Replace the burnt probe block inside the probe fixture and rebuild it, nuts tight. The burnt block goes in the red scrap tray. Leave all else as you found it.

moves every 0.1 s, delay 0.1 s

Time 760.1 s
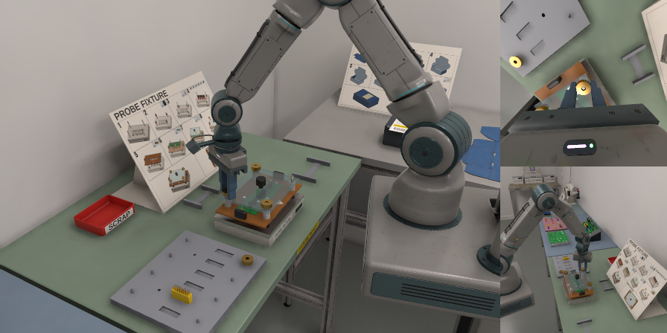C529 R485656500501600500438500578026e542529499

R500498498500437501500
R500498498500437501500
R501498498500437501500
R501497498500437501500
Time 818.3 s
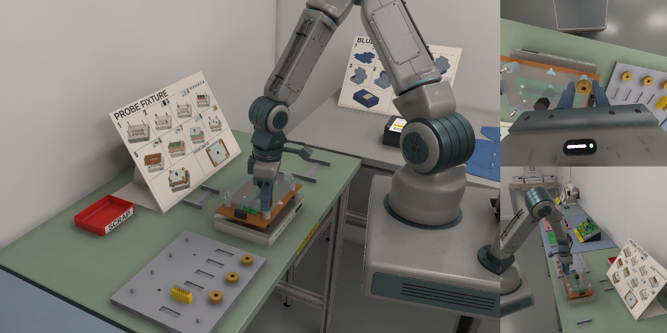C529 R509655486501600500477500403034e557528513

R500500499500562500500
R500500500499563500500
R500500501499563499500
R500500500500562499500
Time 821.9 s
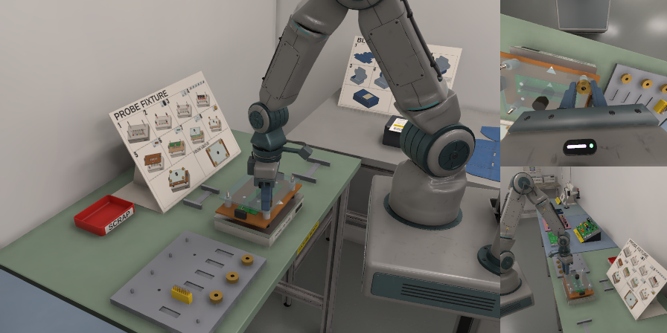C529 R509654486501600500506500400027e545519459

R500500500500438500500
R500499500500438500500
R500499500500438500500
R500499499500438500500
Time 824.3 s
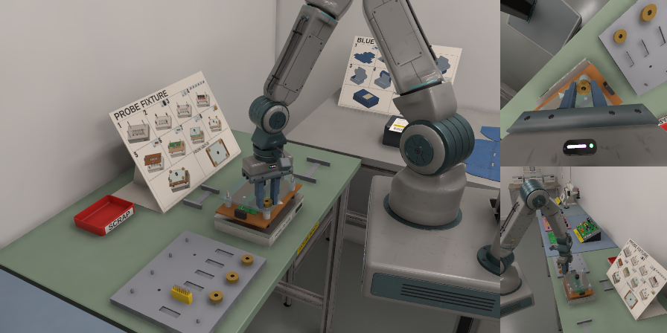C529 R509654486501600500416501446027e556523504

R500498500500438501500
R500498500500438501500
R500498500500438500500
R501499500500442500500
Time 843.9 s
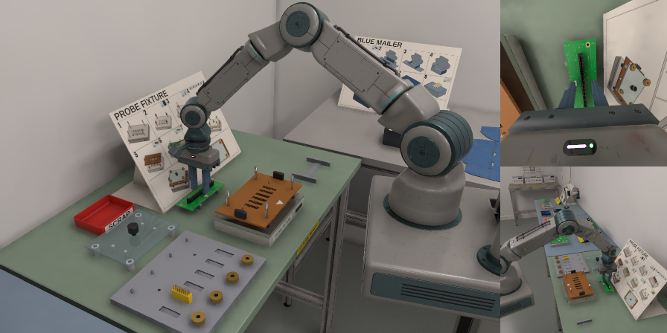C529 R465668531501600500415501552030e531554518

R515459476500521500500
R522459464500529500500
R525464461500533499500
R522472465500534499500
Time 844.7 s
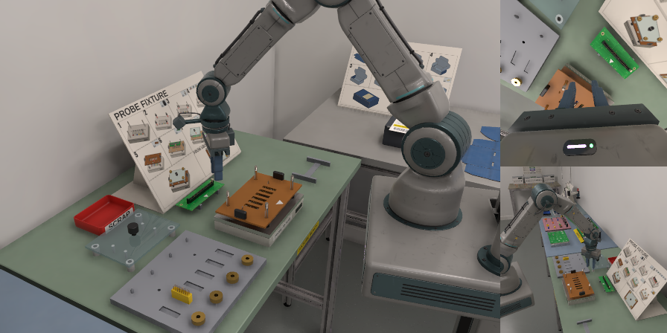C529 R480648507500600500486500599030e542527494

R533501449500534499500
R531503452500535499500
R523509465500532499500
R514518480499526500500
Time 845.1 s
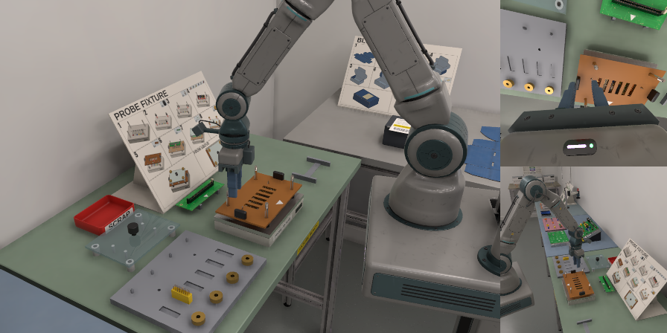C529 R492649488501600501533499594030e545521480

R506521491499518500500
R502515498
R500507500
R500502500500500500500
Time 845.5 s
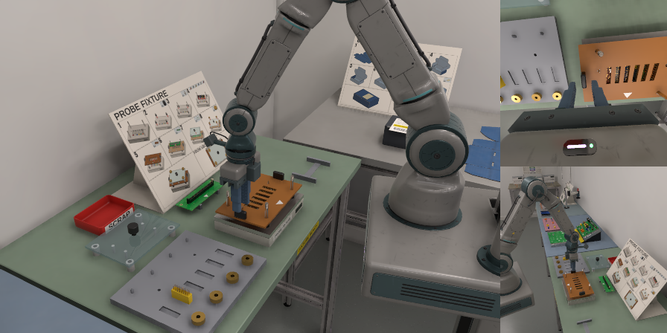C529 R494655486501600500548500588030e541523479

hold
hold
R499507500
R498514501
R498518501
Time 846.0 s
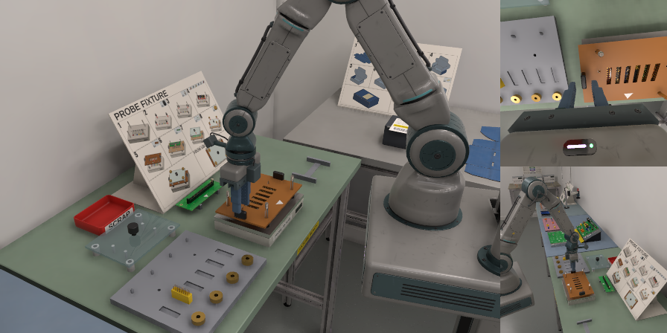C529 R493657486501600500548500588030e539525479

R499515500
R501509500
hold
hold
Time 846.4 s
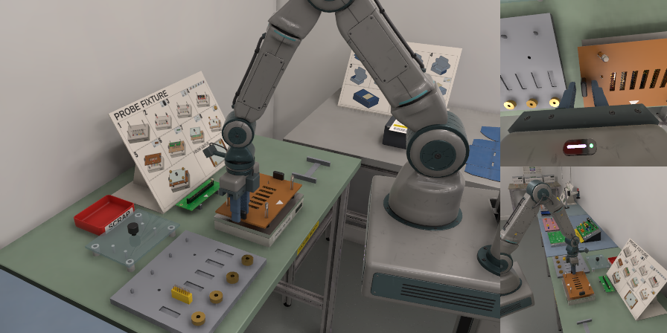C529 R493662486501600500548500588030e536527480

R500500500500500500470
hold
hold
hold
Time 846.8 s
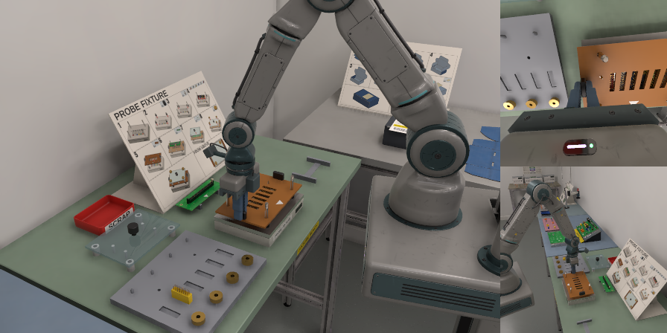C529 R493662486501600500548500588010e536527480

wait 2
R500491500e507495502
R500482500e514490501
R500474500e518486497
R500473500e518486494
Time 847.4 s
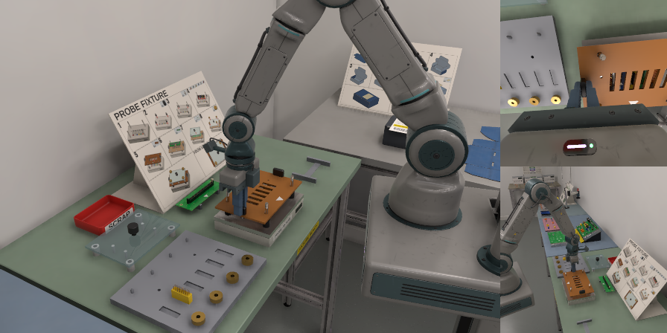C529 R493656486500600499548500588010e540524480

R499472500e519487494
R501473502e519488495
R506477508501500500500e519489498
R513484519
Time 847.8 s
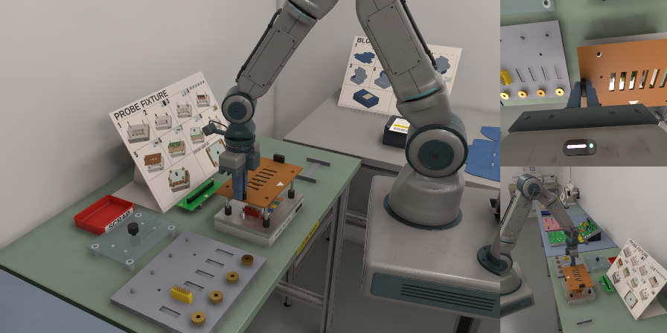C529 R493647486500600499548500588010e546520479

R523492535
R532498549
R538501557501501499500
R540501559
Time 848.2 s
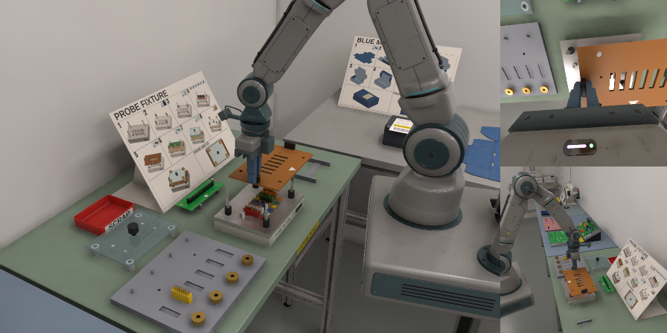C529 R504644501500600499548501588010e554517483

R540500559502501499500
R540501558
R537501554
R532502547
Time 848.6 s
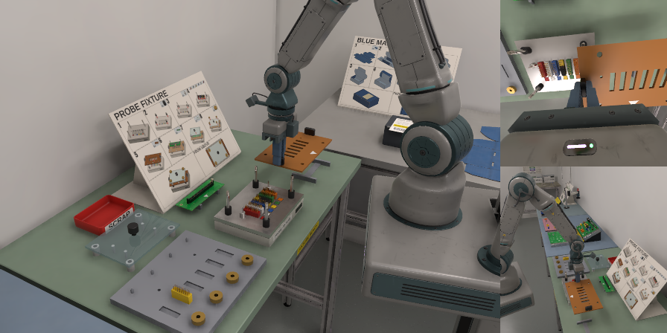C529 R522645528500600500549500587010e563516494

R526509538501501499500
R521519531
R519534529
R518545527
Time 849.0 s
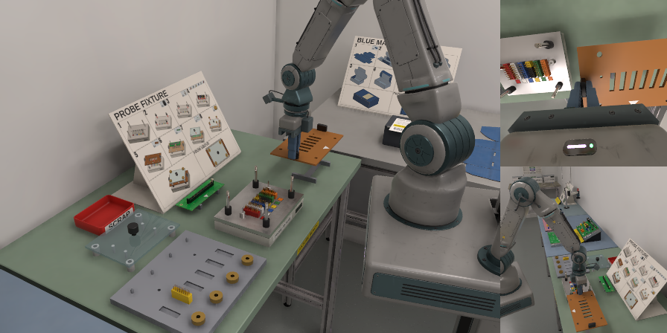C529 R531651540500600500549500587010e564519502

R513544519
R506535509
R501521502
R500511500
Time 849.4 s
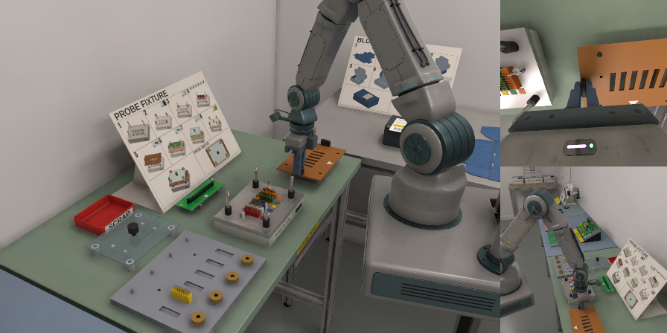C529 R535667547501600499549500587010e559529516

R500503500501501500500
hold
hold
hold
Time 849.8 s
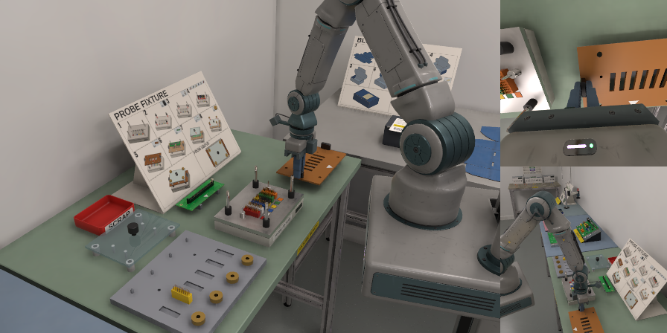C529 R535669547500600500550500587010e558531518

R501503500501500499500
R501507500
R500509500
R500508501
R500504500
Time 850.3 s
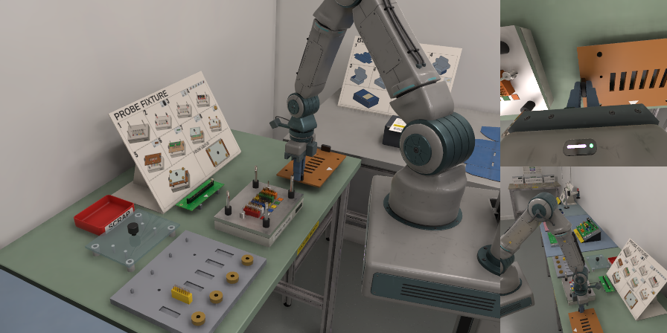C529 R535672547501600500550500587010e556533519

R500501500
hold
hold
R500500500
R500502500500500500521
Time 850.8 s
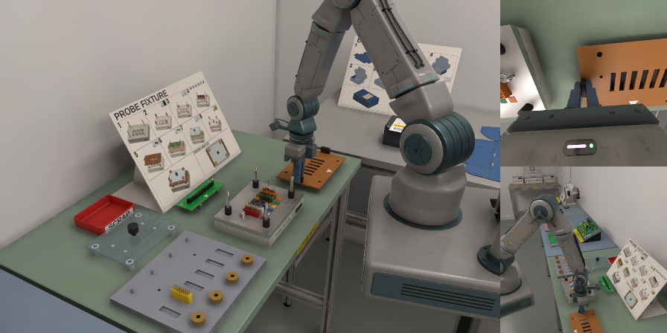C529 R535673547501600500550500587010e556533519

R500502500
hold
hold
R500498500
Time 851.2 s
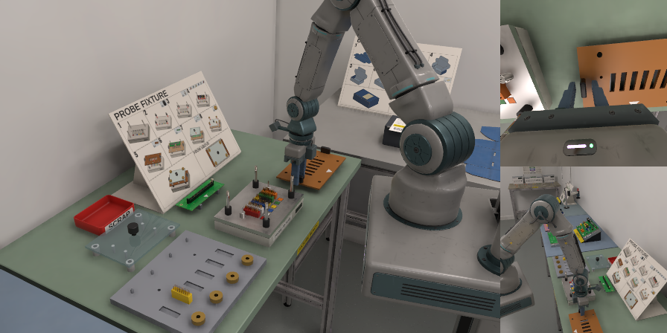C529 R535674547501600500550500587031e556534520

R500489500
R500478499500498500527
R497465495501489500500
R492456490501479500500
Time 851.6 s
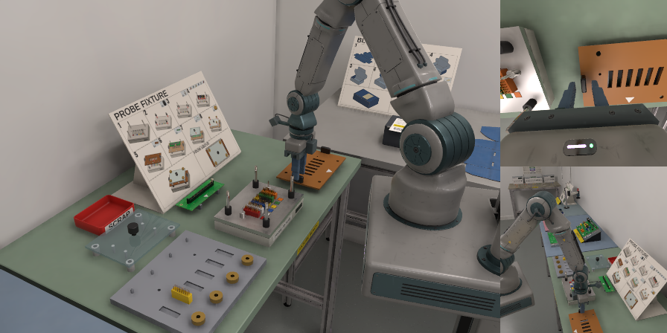C529 R535668547501600500548500588031e558531517

R485454481500469500500
R478458471499462499500
R469471460500458499500
R463483453500457500500
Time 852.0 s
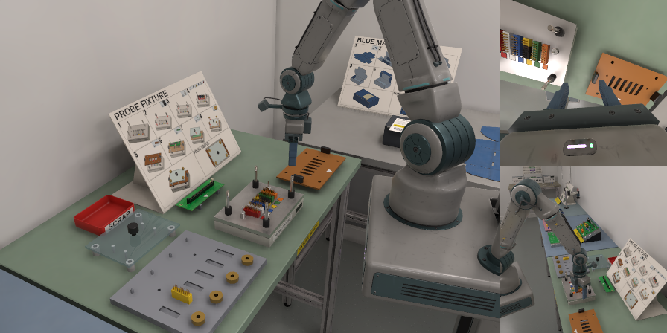C529 R528650538501600500503499600058e565520506

R460493449499457500500
R462499451499458500500
R468509459500458500500
R476518470500459500500
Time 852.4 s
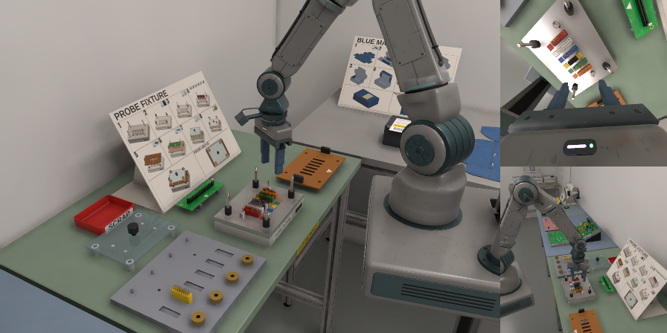C529 R512648518501600500445500583058e562518499

R487524483499464500500
R495525493499473501500
R499519499500485501500
R500511500
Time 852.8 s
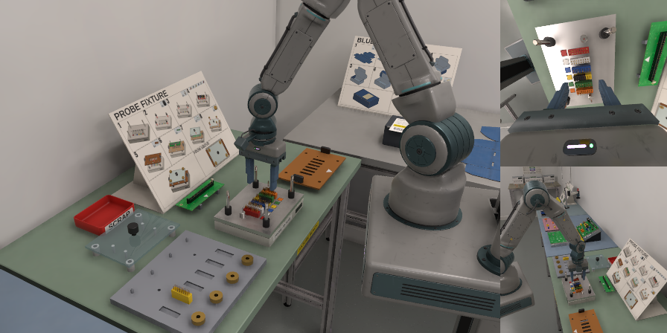C529 R507657511501600500413501550058e554524503

R500504500500499500500
hold
hold
hold
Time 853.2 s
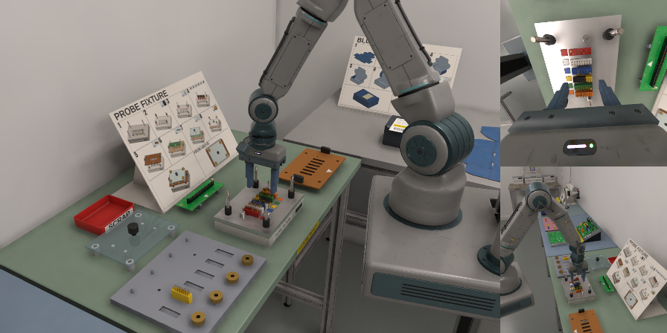C529 R507659512501600500412501548058e553525505

R501506500
R502513499
R502518499
R501518500
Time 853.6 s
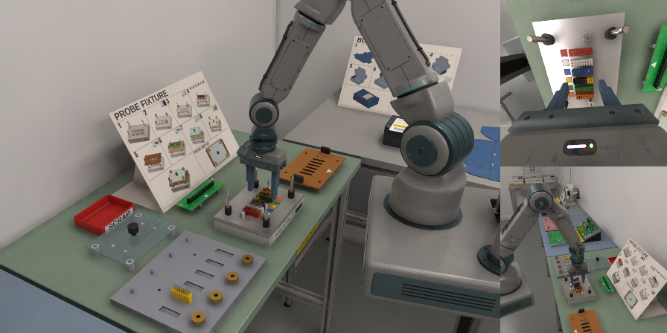C529 R508663511501600500412501548058e550528506

R500516500
R500513500
R500508499
hold
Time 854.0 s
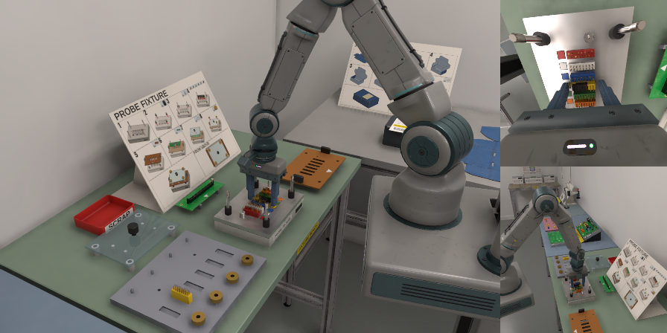C529 R508669511501600500412501548058e545531507

R500500500
R500500500500500500480
hold
R500500500
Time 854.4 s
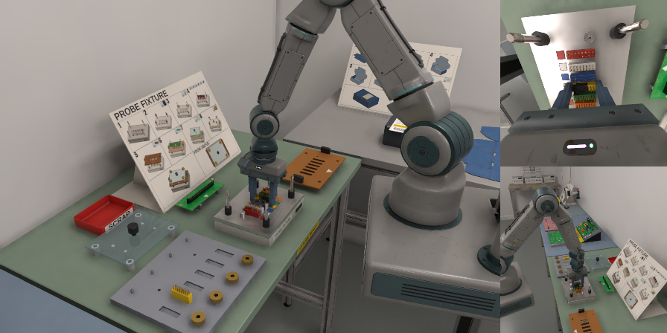C529 R508669511501600500412501548043e545531507

hold
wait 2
R500489500500500500490
R500479500
R500469500
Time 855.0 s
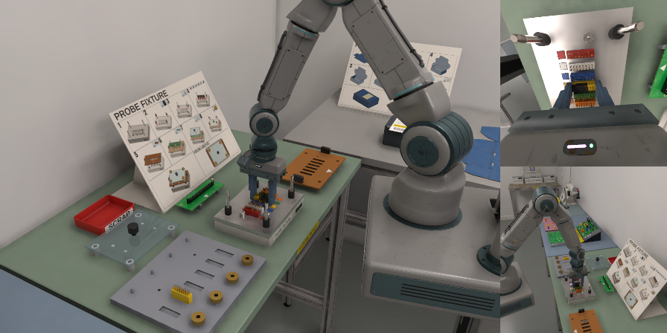C529 R508665511501600500412500548043e548528506

R499464500500501500500
R494459500500506501500
R487458499500512501500
R469469496500518502500
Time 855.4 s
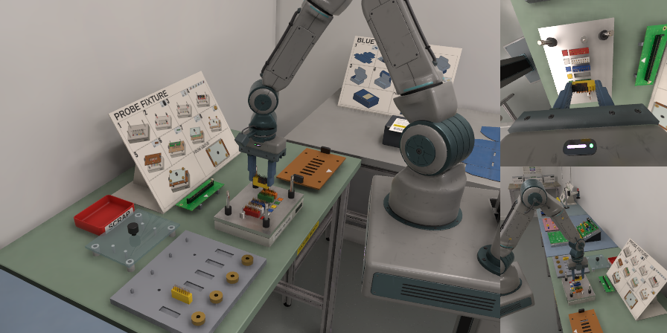C529 R506651511500600501415499553043e556522502

R450483494499521502500
R440494493499523502500e470515500
R440498493499524503500
R452500494500524504500
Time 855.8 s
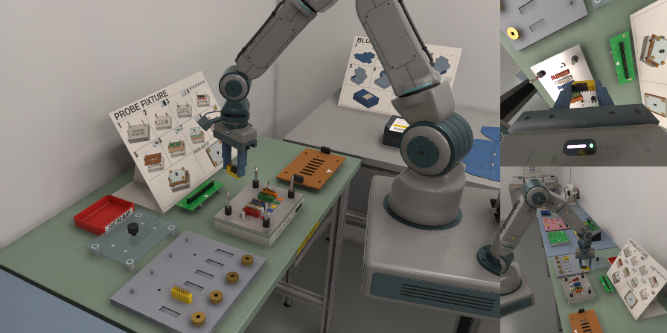C529 R486644509497600501435498576043e552523499

R463501496499524504500
R464504496499524503500
R458508496499524503500
R447513494499524503500
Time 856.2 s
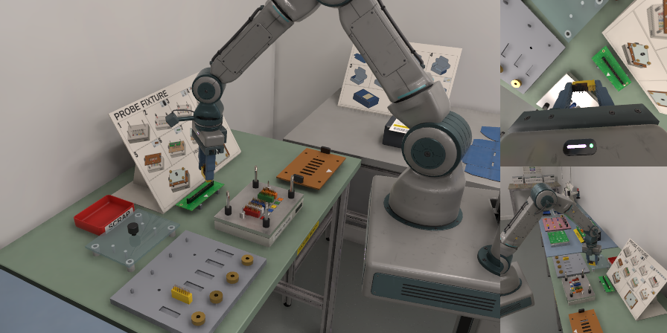C529 R469645507493600501465496594043e541529497

R439516493498524504500
R435517493498524504500
R434517493498524504500
R434516493498524504500
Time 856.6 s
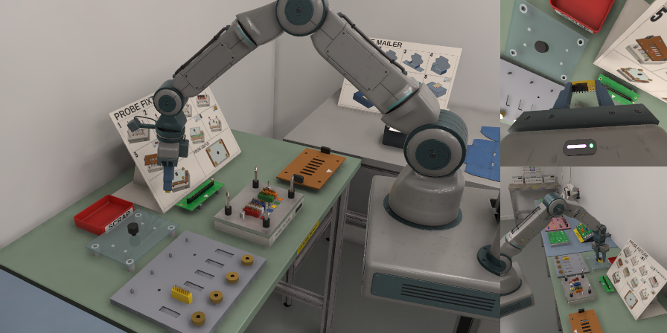C529 R441652504489599503503498600043e520546492

R435516493497523504500
R440516495497522503500
R445515496497521503500
R458517497498519504500
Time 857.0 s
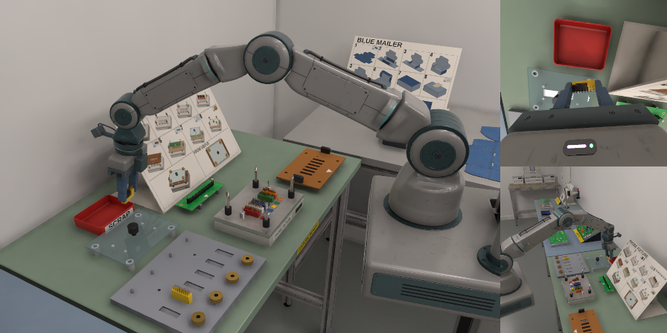C529 R418658502486599503531502595043e509564487

R474521499498516503500
R487518501499511502500
R494512502
R498505501500501501500
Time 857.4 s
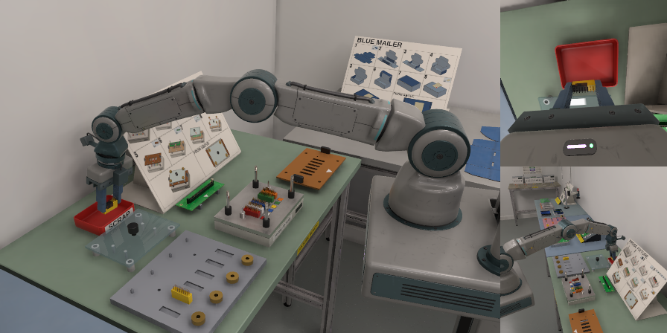C529 R408666501484599504549505587043e501585484

hold
hold
hold
R499506501500498500500
R498513502500497500500
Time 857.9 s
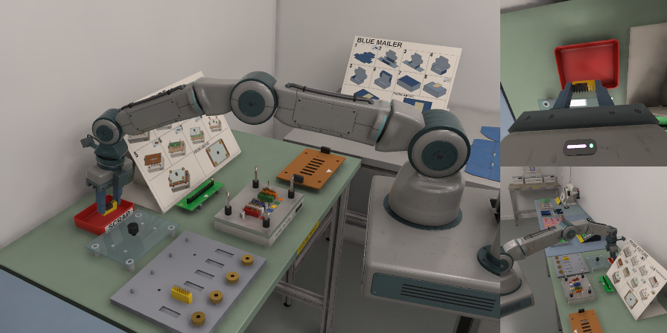C529 R408666501483598504549505587043e501585484

R497517502
R497516502500499500500
R498516501
R498514501
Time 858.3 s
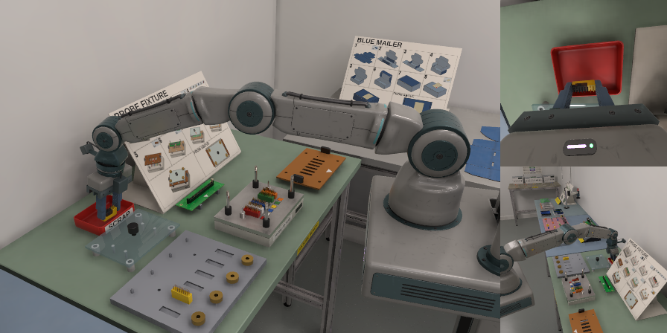C529 R407673502483599503547505588043e500594484

R499508500
R500504500
hold
hold
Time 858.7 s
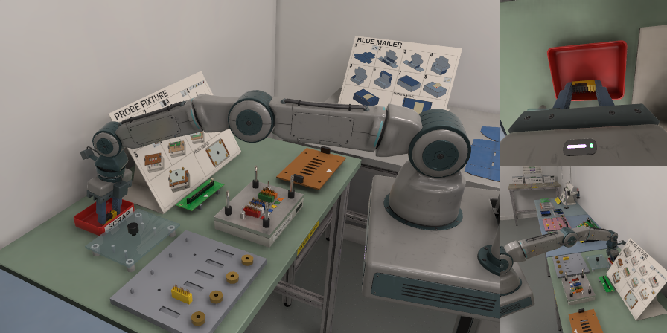C529 R406675502483598504546505588043e500596484

R500500500500500500500
hold
hold
R500501500
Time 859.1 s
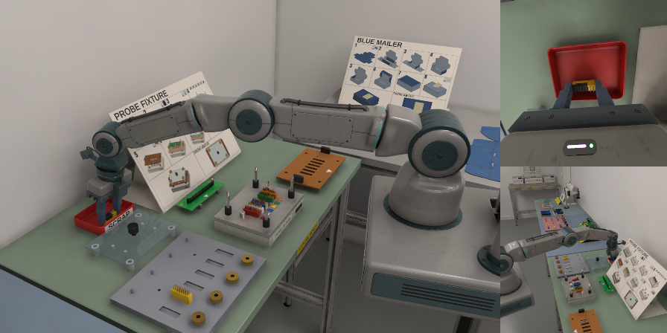C529 R406675502483598504546505588043e500595484

R500501500500500500514
R500501500500500500510
R500499500
R502491500
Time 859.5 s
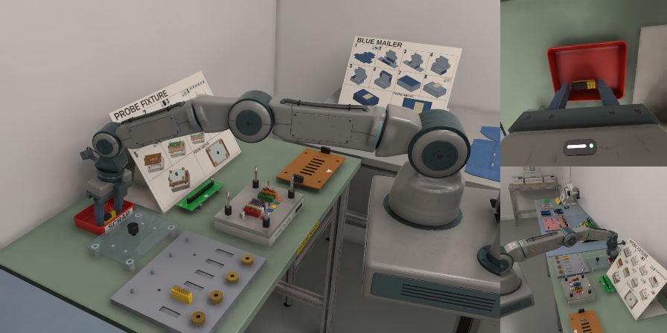C529 R406675502483598504546505588053e500595484

R504482499500499500504
R508475494501494499500
R512473488502487498500
R521476474503479497500
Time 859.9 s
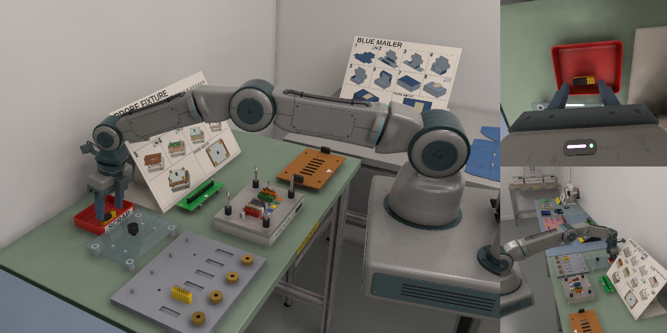C529 R408668500483599504542503591057e502583484

R531481460503473496500
R539486449503470496500
R543491444504470496500
R544495443503470496500
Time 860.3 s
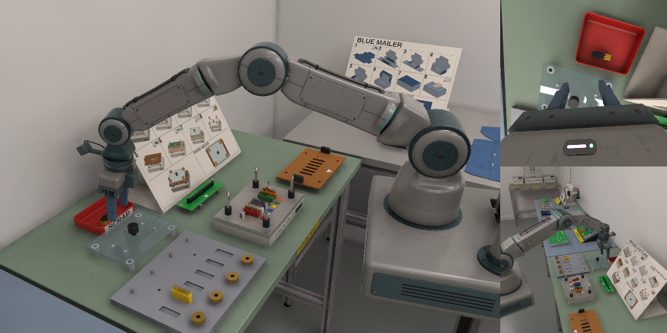C529 R419661487487599503510499599057e506565480

R544497443503470495500
R544498445502470495500
R544498444502470496500
R544498445501470496500
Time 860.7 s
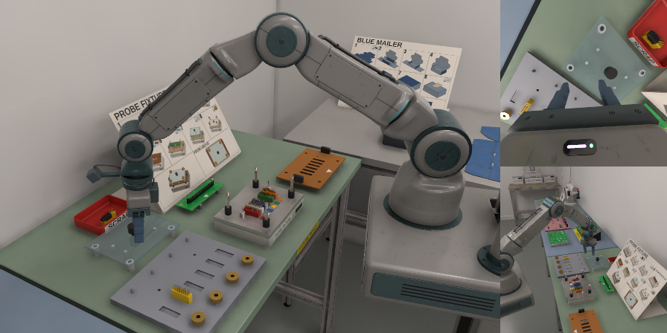C529 R437660464492600502468495594057e513550472

R544498445501470496500
R542499448501470496500
R538500452501471496500
R528506465500474496500
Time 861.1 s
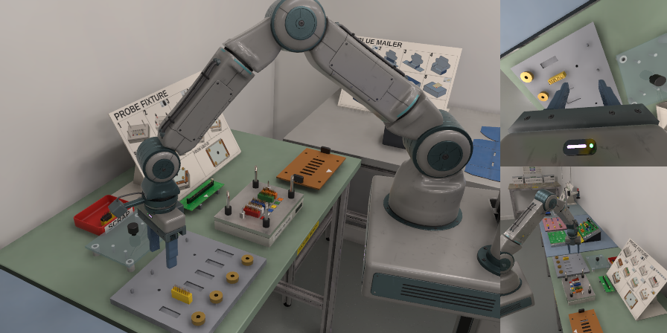C529 R457659439497600501427497568057e519541463

R516514480499479497500
R507515492499488498500
R502511498500495499500
hold
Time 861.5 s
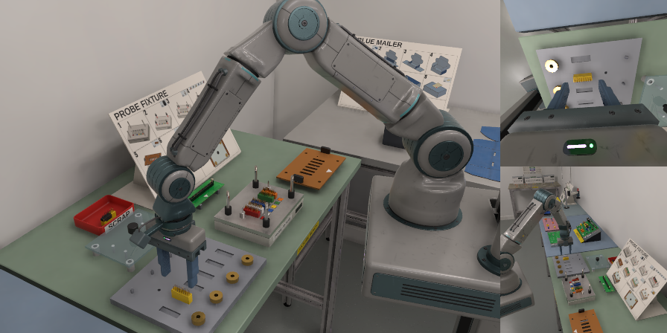C529 R463663431500600500412500548057e518543462

R500502500
hold
hold
R501505500
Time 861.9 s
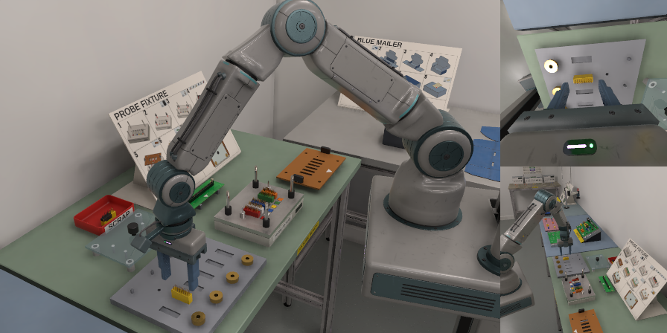C529 R463664431500600501412500547057e517544462

R501511500
R501516500
R500517500
R500515501
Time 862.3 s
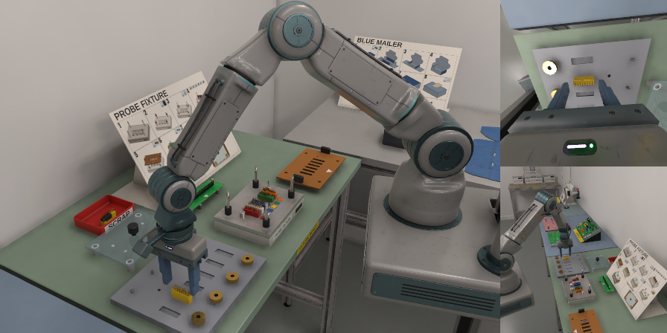C529 R463669431501600501412500547057e515547461

R500512501
R500506501
hold
hold
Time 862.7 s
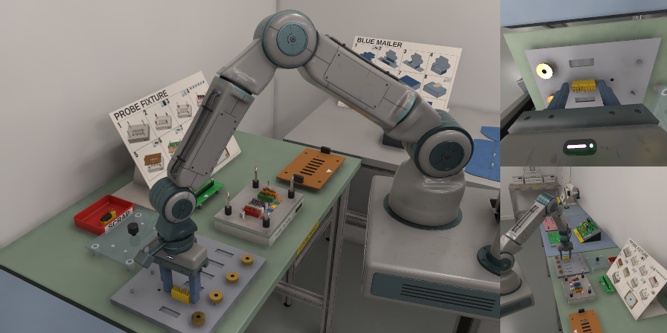C529 R463673431500600501412500547057e514549461

R500500500500500500480
hold
hold
hold
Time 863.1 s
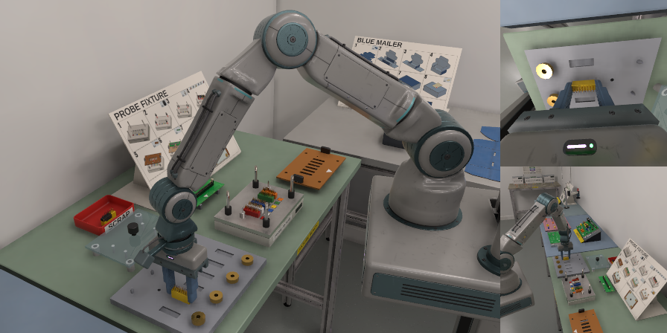C529 R463673431500600501412500547043e514549460

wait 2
R500489500500500500490
R501477502
R506470511
R513471524
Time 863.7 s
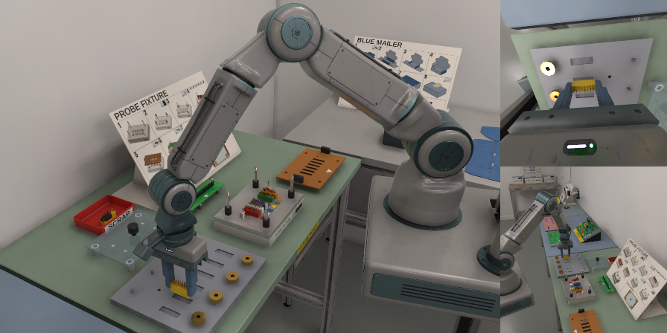C529 R463667432500600501412500547043e515546461

R521473539
R528476551
R531478557
R531478559
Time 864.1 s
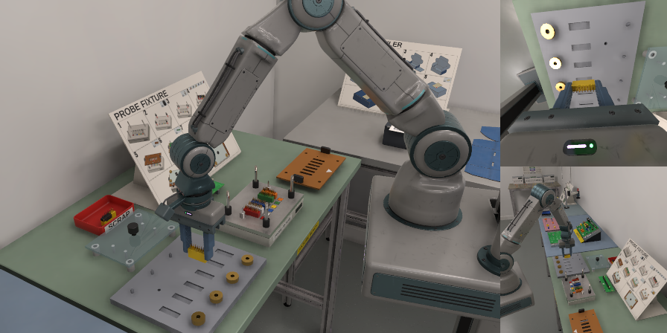C529 R473657449500600500412500548043e525535471

R531478558
R531479557
R528481552
R524484545
